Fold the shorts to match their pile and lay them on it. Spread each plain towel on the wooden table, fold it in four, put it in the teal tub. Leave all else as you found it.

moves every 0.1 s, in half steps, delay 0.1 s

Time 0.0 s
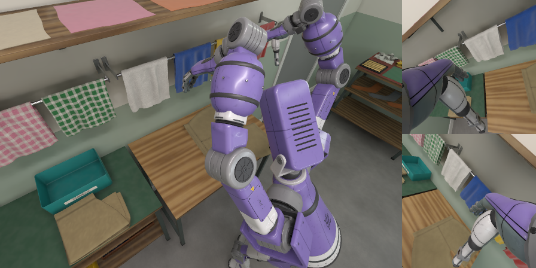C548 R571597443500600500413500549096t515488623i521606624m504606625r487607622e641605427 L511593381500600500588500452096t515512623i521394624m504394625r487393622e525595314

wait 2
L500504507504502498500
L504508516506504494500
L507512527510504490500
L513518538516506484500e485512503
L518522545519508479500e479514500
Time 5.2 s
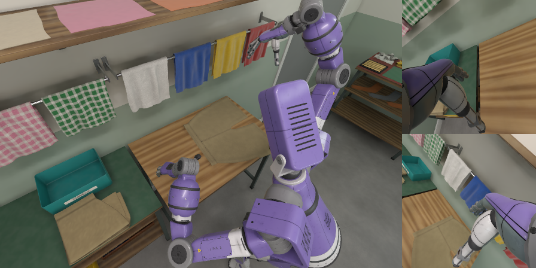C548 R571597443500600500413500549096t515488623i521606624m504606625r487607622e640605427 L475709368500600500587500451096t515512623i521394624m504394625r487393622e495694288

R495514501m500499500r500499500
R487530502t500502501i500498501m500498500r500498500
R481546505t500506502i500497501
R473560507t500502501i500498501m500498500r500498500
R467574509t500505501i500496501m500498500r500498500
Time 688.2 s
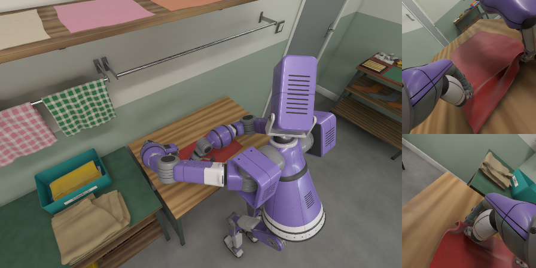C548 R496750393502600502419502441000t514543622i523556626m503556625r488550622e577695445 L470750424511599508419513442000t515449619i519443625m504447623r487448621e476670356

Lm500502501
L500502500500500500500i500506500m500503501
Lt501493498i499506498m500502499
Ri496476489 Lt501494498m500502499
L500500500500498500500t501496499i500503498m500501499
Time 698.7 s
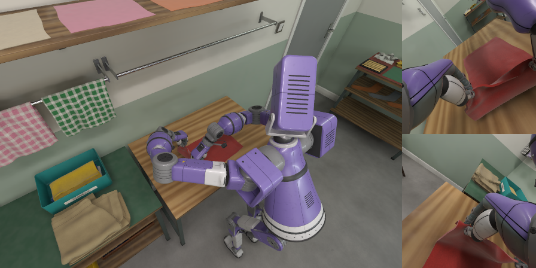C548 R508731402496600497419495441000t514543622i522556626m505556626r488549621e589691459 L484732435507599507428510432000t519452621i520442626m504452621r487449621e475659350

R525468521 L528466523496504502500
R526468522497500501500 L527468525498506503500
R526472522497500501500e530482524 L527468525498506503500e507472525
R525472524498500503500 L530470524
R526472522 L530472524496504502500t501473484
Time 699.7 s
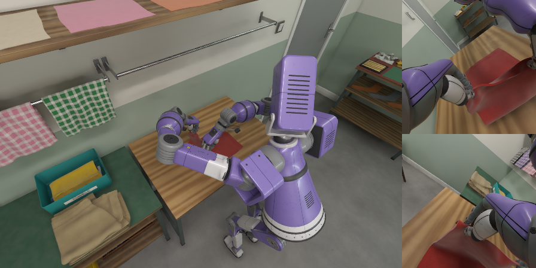C548 R522716415491599493420489441000t514544622i522556626m505556626r488549621e607684470 L499716448502600502421502438000t519451621i520442626m504452621r487449621e478647364

R529486526499500502500 L532488528496504502500
R531488527496500502500 L534488529498502503500
R532490528496500502500 L536488530498500503500
R533492526498500503500 L536490530497500505500
R535494527498500503500 L537492533497500505500
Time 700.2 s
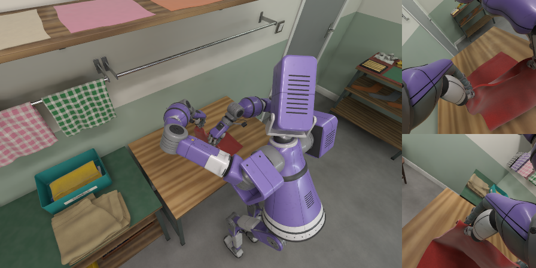C548 R531713422488599491421485441000t514544622i522556626m505556626r488549621e618683474 L508713456498600499420498440000t519451621i520442626m504452621r487449621e482643373

R532496528 L536496530498500503500
R531498527497500501500 L532498528498500503500
R527502525496500502500 L531502527497500505500
R528508523498500503500e546498501 L532508525497500505500
R528516523498500503500 L531514527498500503500
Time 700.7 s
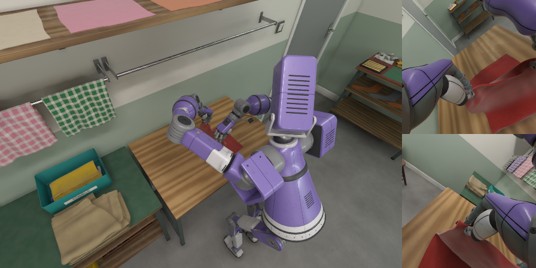C548 R539712429485598489421482441000t514544622i522556626m505556626r488549621e631683474 L518712464494600496420493440000t519451621i520442626m504452621r487449621e488641383

R528520523496500502500 L531520527498500503500
R526524522496500502500 L530526524497500505500
R526528522498500503500 L528528523495500504500
R526532522498500503500 L528532523495500504500
R525534521498500503500 L528534523497500505500
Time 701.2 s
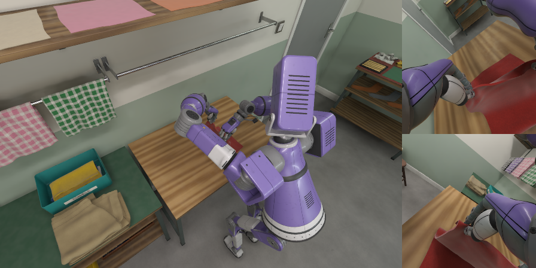C548 R547719435482598486422478442000t514544622i522556626m505556626r488549621e643685473 L526719470490599493421488440000t519451621i520442626m504452621r487449621e495643393

R525536521498500503500 L528538523
R525538521498500503500 L525538524498500503500e524530530
R525538521496500502500 L525538521497500505500e526532531
R525540521 L526540522497500505500
R524538519498500503500 L528540523497500505500
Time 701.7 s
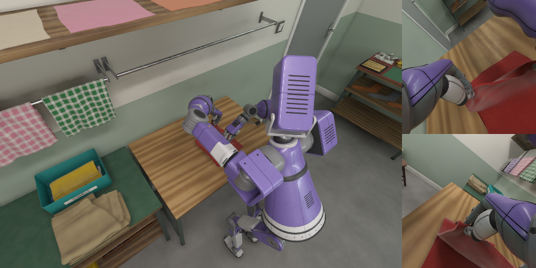C548 R554729441479596484423474442000t514544622i522556626m505556626r488549621e653688469 L533729476486599490421483441000t519451621i520442626m504452621r487449621e502649402

R524540519498500503500 L526540522497500505500
R526538520498500503500 L525538524497500505500
R525534521498500503500m500487493 L525534524
R523534520 L526536522498500503500
R523534520499500502500 L526534522e536540518
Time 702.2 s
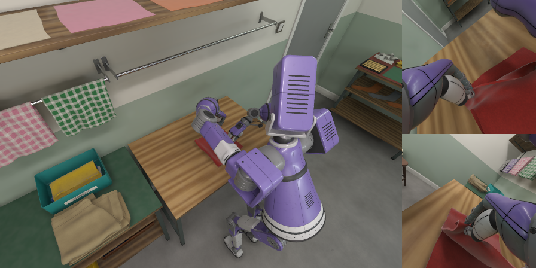C548 R560739446476595482423470443000t514544622i522556626m504556626r488549621e660690466 L540739483483598487422479441000t519451621i520442626m504452621r487449621e512658410

R525534521 L526534522501500503500e533548515
R524534519 L525532521501500503500e536548514
R520530516 L521530519e538542515
R519528515499500502500 L520528516499500502500e540540511
R515522511 L515522513e536534509
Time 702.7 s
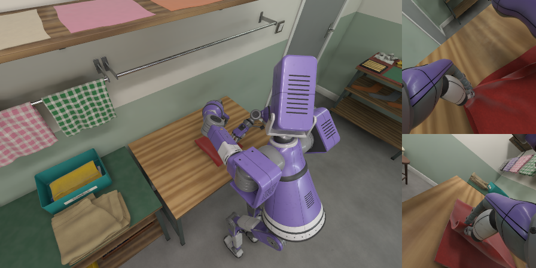C548 R566748451475595481424469443000t514544622i521556626m503556626r488549621e664692463 L546748488481597486423477441000t519451621i520442626m504452621r487449621e523670415

R509514508 L510514510e528522507
R504508505 L506508506
hold
R500500500
hold
Rm502487494 Lt501474484i500524489
R503500502502500497500t505524488i498481491m502490495r500502500 L502500501t500482490i500519492m500499501r500499500
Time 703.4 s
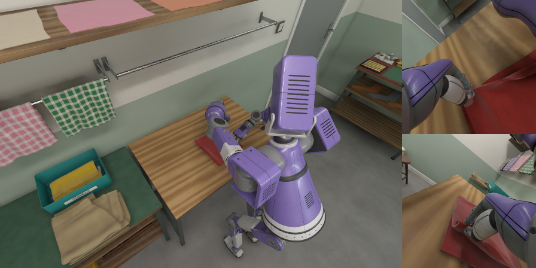C548 R568751453475595481424469443000t514544622i521556626m503556626r488549621e665693462 L548751490481597486423476441000t519451621i520442626m504452621r487449621e529675416

R505500503504500493500t502507498i499492497m501496498r500506500 L503498502502500497500t497499499i500509497m500494503r500495500
R506498506507500492500t501491502i500503499m500503499r500508500 L503498502503502495500t496514503i501499499m500489504r500491500
R506498506507500492500t502493502i501500499m500501499 L502498501i501500499r500494500e493512496
R505500503504500493500t502487501i500506499m500506499r500509500 L502498501502500497500t495520503i501496499m500484504r500492500e491512495
R505500503504500493500t501494501i500503500m500502500r500504500 L501498503503500495500t497509501i500498500m500492502r500497500e492508493
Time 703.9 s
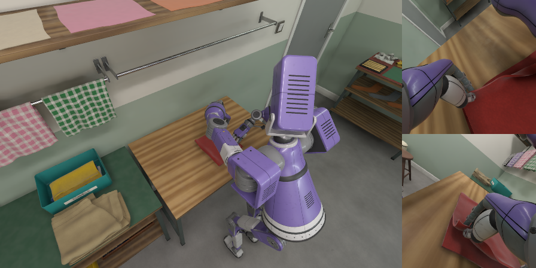C548 R569751454480597485422475442005t514537624i521558625m504558625r488556621e665691463 L549750490483598488421479442003t517461623i521441625m504444624r487442621e528676415

R504498505507500492500t500493500i500507500m500506500r500507500 L501496503504500493500t499507500i500494500m500494500r500494500e488506493
R505500503507500492500t500498500i500502500m500503500r500503500 L502498501504500493500t501501500i500497500m500499500r500497500e485506494
R507500504505500491500t500496499i500505500m500506500r500506500 L502496501506500494500t501503500i500495500m500497500r500494500e484506491
R507498504504500493500t500498500i500502500m500502500r500503500 L502494501505500496500r500497500e486506492
R504498505506500494500t500495500i500505500m500505500r500505500 L502496501503500495500t500505500i500495500m500495500r500495500e489508491
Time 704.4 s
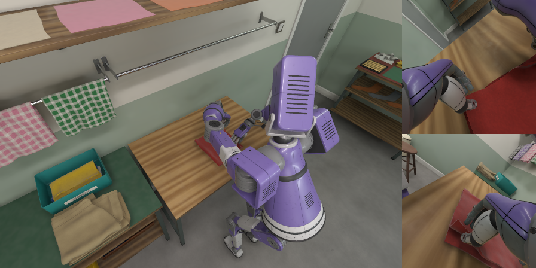C548 R571751455487599490421484441021t515529624i521565625m504565625r488565621e665689464 L550750491488599492421486441022t515472624i521435625m504435625r487435621e524678414

R505500503507500492500t500497500i500503500m500503500r500503500 L500498500504500493500t500502500i500498500m500498500r500498500e486510492
R505498503507500492500t500495500i500505500m500505500r500505500 L500494500504500493500t500505500i500495500m500496500r500495500
R505500503504500493500 L500496500503500495500m500497500
R503500502503500495500 L502498501502500497500
Ri500501500
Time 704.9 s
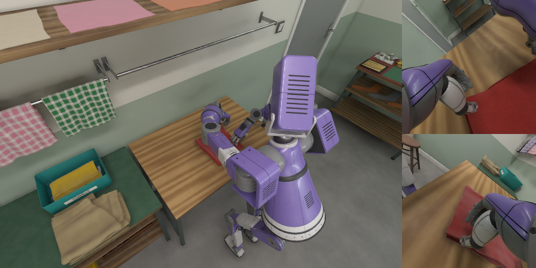C548 R573750456494600495420492440034t515523624i521571625m504571625r488572621e664688465 L550748491493600495420492441034t515477624i521428625m504429625r487428621e521680412

hold
hold
B497498500
B491491500
B482483499
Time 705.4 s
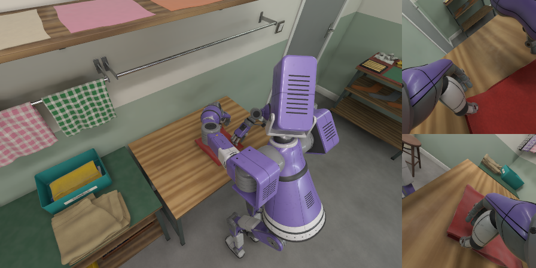C548 R574750456495600496420493440035t515522624i521572625m504572625r488573621e664688465 L551749491494600495420493441036t515479624i521427625m504428625r487427621e521680412

B477479499
B479481499
B486487499
hold
R494502503
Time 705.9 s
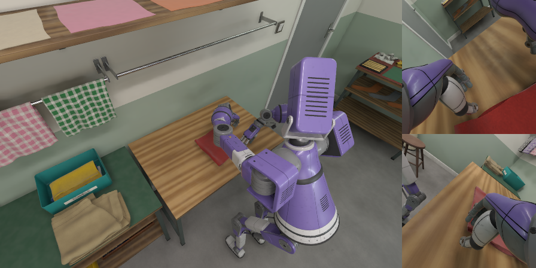C548 R588750453494600496420493441035t515522624i521572625m504572625r488573621e678688462 L566748489494600495420492441036t515479624i521427625m504428625r487427621e535680409

hold
hold
hold
hold
hold
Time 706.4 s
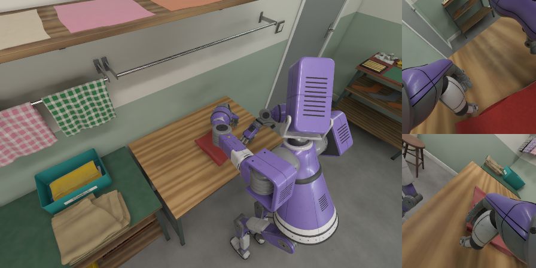C548 R587750454495600496420493441035t515522624i521572625m504572625r488573621e678688462 L564748489494600495420492441036t515479624i521427625m504428625r487427621e535680409

R495496504500504500500t500499500m500501500 L490496497502498497500
R493492508500510500500i500501500r500501500 L481492493505494491500t500501500m500499500r500499500
R489488512499518497500 L468486491510490487500
R486486517499522497500t500499500i500501500m500501500r500501500 L460482486512488484500t500501500i500499500m500499500
R482482519501526498500t500499500i500501500r500501500 L452478484514486480500t500501500m500499500
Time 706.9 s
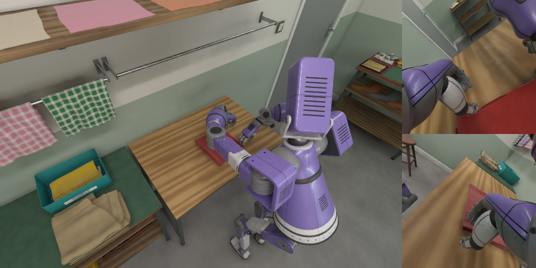C548 R585748456495600496414494449037t515521624i521573625m504573625r488573621e678687462 L559746488501600500423501436037t515479624i521427625m504427625r487426621e527680406

R484480520501528498500t500498500i500501500m500501500r500501500 L450478483515484479500t500502500i500499500m500499500r500499500
R484480520499528497500i500501500m500501500r500501500 L450478483513484478500m500499500
R481482521499530497500i500501500m500502500r500501500 L447480483514484476500i500499500m500499500r500499500
R481484521499528497500t500499500i500501500m500501500r500501500 L450484483516484477500r500499500
R481486521499528497500i500501500m500501500r500501500 L452486484515482479500i500499500m500499500
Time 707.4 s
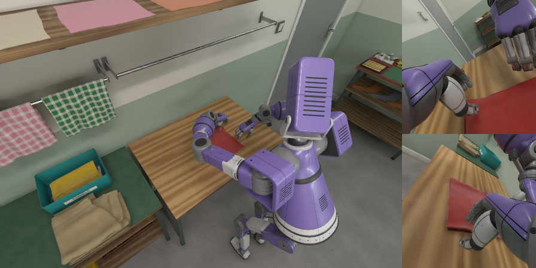C548 R580743462497600497404496474040t515519624i521574625m504575625r488575621e677686463 L546740484521597516436526427040t515481624i521426625m504426626r487425621e511684391

R480490523499528497500 L456488484512480484500
R478494522501526498500 L458492485508476486500
R477496524501524498500 L460496486506474490500
R475496523501526498500 L460496489502470492500
R475496523499526497500 L463496488501470494500
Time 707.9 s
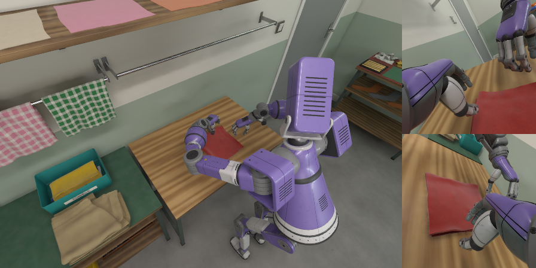C548 R574741468498600497400498499042t515519624i521575625m504575625r488576621e673687465 L534737480528591530458540418041t515481624i521425625m504425626r487425621e503688376

R474496522499524497500 L463494488501470494500
R474496522502524497500 L465496489501470494500
R474498522502524497500e472504509 L471496490501470494500
R476498518501520498500 L482498492501474494500
R480498514500518500500 L483498490501480494500e498388536
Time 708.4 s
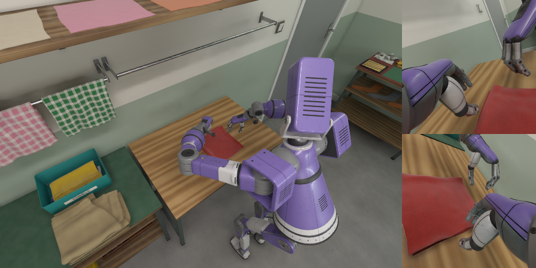C548 R567740474501600497403501522042t515519624i521575625m504575625r488576621e666689466 L525736477523589539485543411041t515481624i521425625m504425626r487425621e496678370

R482498515500518500500 L477496489500480496500e507410532
R479500516501518498500 L478502487497476498500e512434528
R474500517499520497500 L479502488494472499500e514442527
R473500519499522497500 L481504489487474499500e520444530
R473502519501522498500 L485504489478478501500e527440534
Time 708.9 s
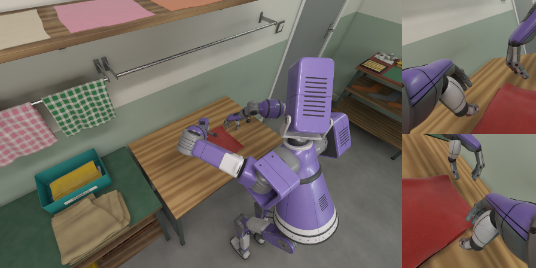C548 R561740478502600496408503539042t515519624i521575625m504575625r488576621e659691467 L520736474518589542507541409041t515481624i521425625m504425626r487425621e497656378

R471500518501520498500 L489502491476478502500e532442537
R470502515501520498500 L489506491476476502500e529456530
R470502515501520498500 L489508491477478503500e520474521
R470502515501520498500 L492510491476478502500e518482520
R471502513501520498500 L493510492476478502500e520482521
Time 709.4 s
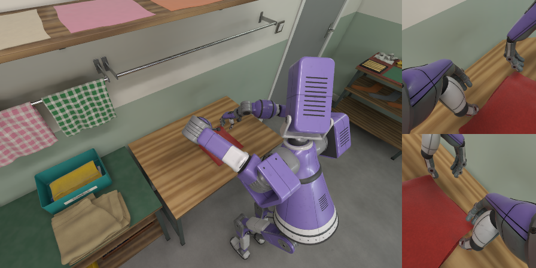C548 R553740483503600496418505557042t515519624i521575625m504575625r488576621e649693468 L516737471509597525526522406041t515481624i521425625m504425626r487425621e504644385

R470502515501520498500 L493510492476478502500e520486521
R469502514499520497500 L493510492477478500500e522486522
R470504512499520497500 L493510492478478501500e524490526
R471504513501518498500 L493510492478478501500e523494525
R476502514501516498500 L495508493480482502500e520498521
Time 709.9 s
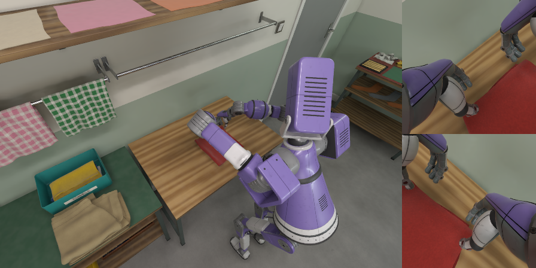C548 R545741487504600494430507571042t515519624i521575625m504575625r488576621e637694467 L513740468504600505545502411041t515481624i521425625m504425626r487425621e509641391

R482502511501514498500 L496506495485486503500e514500515
R487500506501510498500 L496504495488490500500
R494502503 L498504496494494499500
hold
hold
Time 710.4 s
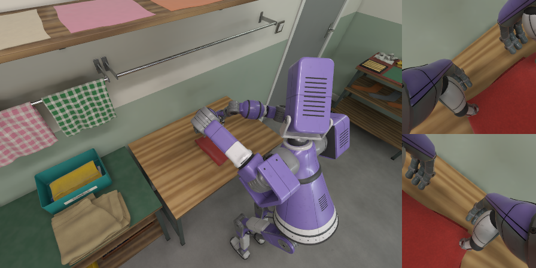C548 R541742489505600494437507577042t515519624i521575625m504575625r488576621e630694466 L512742466504600494554493416041t515481624i521425625m504425626r487425621e513640395

R495504501 L497506501e495510497
R491512504 L495512501e489520496
R484518507501502503500 L490518501499500502500e489524496
R482524511 L490524501e487532495
R485526510 L494524503e487536495
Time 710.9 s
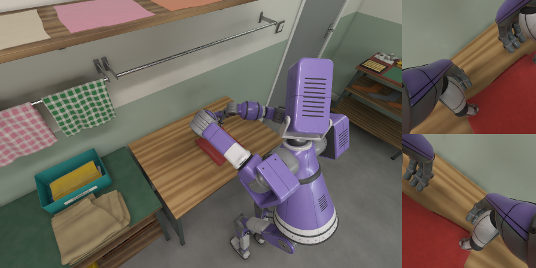C548 R539745490504600495438507578042t515519624i521575625m504575625r488576621e628696465 L511744467503600494554493416041t515481624i521425625m504425626r487425621e511644394

R491536504 L496534500e487542495
R497538501 L498538499e487546495
R500530500 L499532502e490542494
R500524500 L500524500e491536492
R500518500 L500516500e492528493
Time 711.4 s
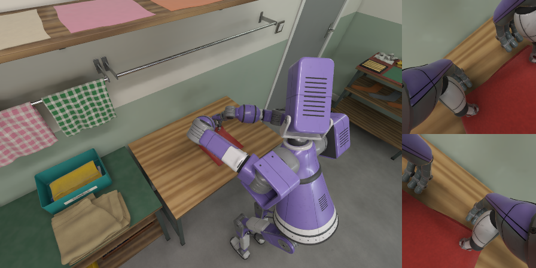C548 R537753491504600495438507578042t515519624i521575625m504575625r488576621e625698463 L510753467503600494554493416041t515481624i521425625m504425626r487425621e508655393

L500510500e496514495
L500504500e500504500
R500500500 Lt500501500
R500502500
Rt500499500
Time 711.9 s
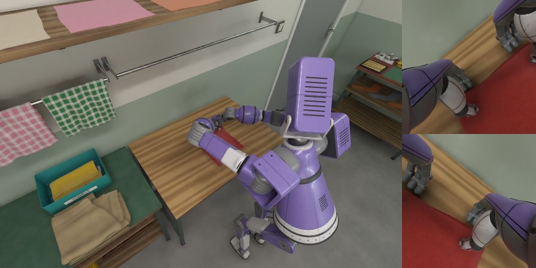C548 R537755491504600495438506578041t515519624i521575625m504575625r488576621e625699462 L510755467503600494554493416042t515481624i521425625m504425626r487425621e507658392

R500502500 L500502500
R500504500 L500506500
R500506500 L500508500
L500506500
R500506500 L501506498
Rt500501500i500498500m500498500r500499500 L501506498t500499500i500501500m500502499r500501500
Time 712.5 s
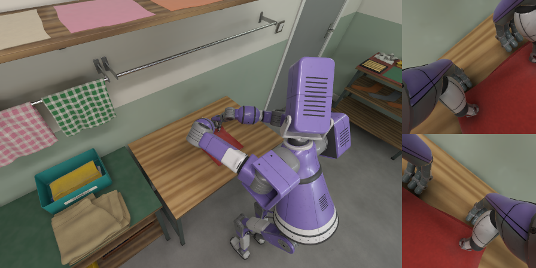C548 R537756491504600495438506578042t515518624i521575625m504575625r488576621e625699462 L510756467503600494554493416041t515481624i521425625m504425626r487425621e507659392

R501506498t501506500i500497500r500495500 L501506498t501495500i500502500r500506500
R504506498498500499500t500501500i500498500r500498500 L501506498498500499500t501487498i499507499m500504499
R504506498t501506500i500497500m500498500r500495500 L502506497t503475494i499513498m500507499
R503506499499500497500t501515497i500491498m500495499r500496500 L499506497498500499500t503473492i499514497m500508498r500503500
R502506497499500497500t501500500i500499500m500499500r500498500 L499506497498500499500t504471488i500517495m500511497r500504500
R501506498498500499500t501514497i500493499m500496499r500496500 L499504497498500499500t502484495i500511497m500508499r500505500
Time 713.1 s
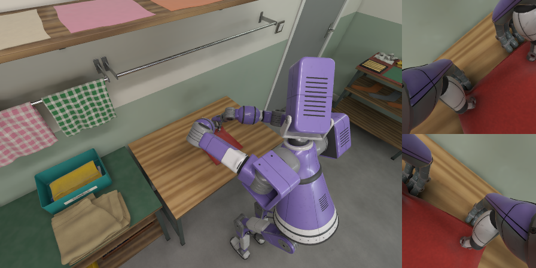C548 R538756490505600493438508578031t515524624i521569625m504572625r488570621e625699462 L511756466504600493554492416013t516462620i520436624m504432624r487431621e507659392

R504506498498500499500t503525492i499486497m500492498 L502504497498500499500t500496500i500507499m500505500r500505500
R504506498498500499500t504533487i499480494m500489497 L502504497498500499500t499500501i500506499r500505500
R504506498498500499500t503527488i499484494m500490497r500496500 L503506495497500498500t499503502i500505499m500503500r500505500
R501504498498500499500t502515494i500489497m500494499r500495500 Lt499504502i500504499m500502500
R502504497499500497500t501511496i500491498r500494500 L503508495497500498500t499506503i500502500m500501500r500501500
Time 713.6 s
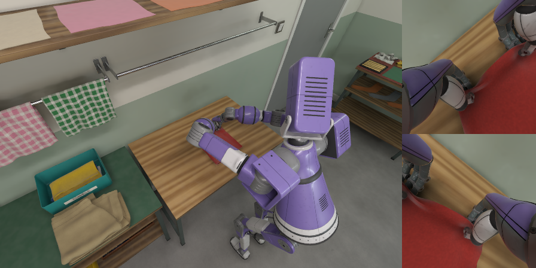C548 R538756490506600492438510578003t517543619i520559623m504562622r488565621e625699462 L511756466505599491554490416005t517457620i521437624m504437624r487439621e507659392

R502506497498500496500t500508497i500491498m501497500r500495500 Lt498512504i500499501m500499501r500496500
R503508495t500505499i500493498m501497500r500496500 L502508492497500498500t498512504
R505506496t500504499i500493498 L502508492t499509503m500501501r500499500
R505506496497500498500m500498500r500498500 L504508493497500498500t500501501i500501500m500501500r500504500
R504508498t500508498i499491498m500497500 L504508493t501489497i500507498m500504498r500505500
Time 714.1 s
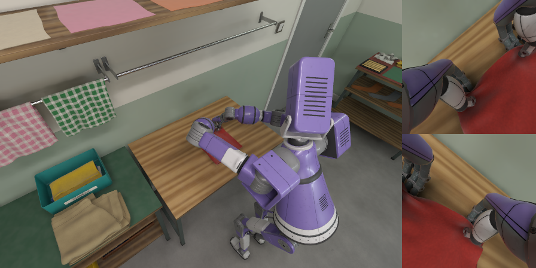C548 R539756489507599491438512578003t517542621i521560624m505560624r487558622e625699462 L512756465507599490554488417013t516465623i521436625m504437625r487437621e507658392

R504508498t501517493i499486495m500494498 L504508493497500498500t502478491i500514495m500507496
R505508496498500496500t502522489i499483493m500492497r500499500 L501506494t504471486i499518493m501510496r500502500
R505508496t502524487i499481492m500491496r500498500 L499504497497500501500t504473486i499517493
R505506496t502525487i498480492 L499504497t504474486i499518493m500509497r500501500
Rt502526486m500491496 L499506497498500499500t504473485r500502500
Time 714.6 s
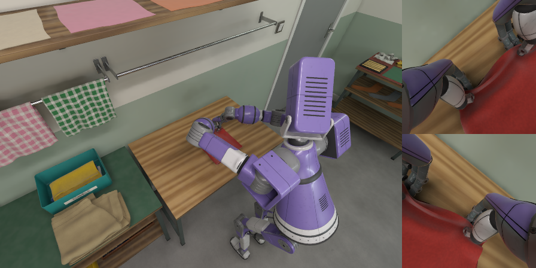C548 R539756488508599489438514577001t517543621i522559625m504559624r487556622e625699462 L513756464508599488554485417001t516457621i521440624m505441624r487442621e507658392

Ri498479491m500490496r500499500 Li499520492m500509496
Rt503527485i500478490r500499500 Lt504472485m501510496r500502500
R503508502m501490496r500499500 Li499521492r500502500
Rr500499500 L501508498t504472484
R501508498498500499500t502527485i496479491r500499500 Lt503471484m501511495r500502500
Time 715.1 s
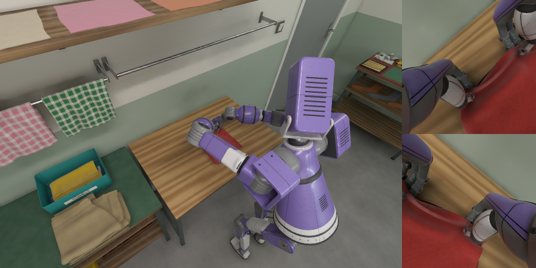C548 R540756488508599489438514577000t518544621i524558625m503558624r487554622e625699462 L512756463508599487554485417000t517456622i523440625m504442625r487444622e507658392

Rm501489495r500499500 Li496521491
hold
Ri495478491r500499500 Lr500501500
Rt502528485 Li491517493m500511495
Lt502471483
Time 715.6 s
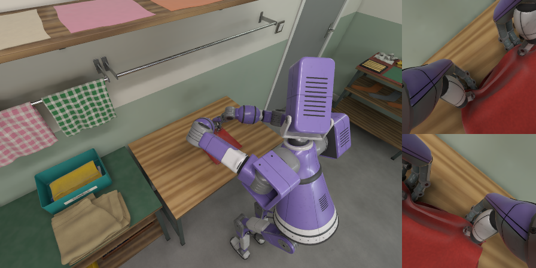C548 R539756488508599488438514577000t518544621i524558625m505558624r487553622e625699462 L513756463508599487554485417000t518455622i530445624m505443625r487446622e507658392

Rt503529484m500489495r500499500 Lr500501500
Ri496477489m500488495 L498506496i494519491m500511495
R503504499r500499500 L498502496i495520491
R505496499t503529484 L499494495e492502491
R508486498501500498500i498476489r500499500 L500484493e487500483
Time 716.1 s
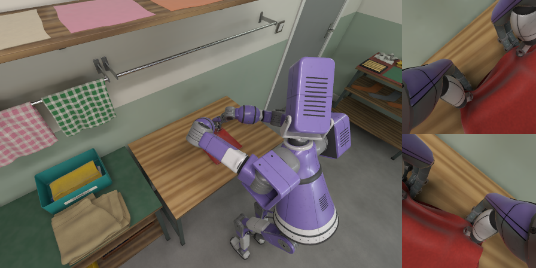C548 R539756487508599488438515577000t516544622i521558626m504557625r487552622e625699462 L513756464508599487553485417000t513454621i518442625m504443625r487446622e507658392

R506476497 L502478489502500501500r500501500e485496482
R508470493503500499500 L504474489503498502500e483496478
R512472491504500500500 L508474486502500504500e479504472
R515472486505500503500 L510472483502500504500e479504469
R517476482505500503500 L513476478505500503500e480502470
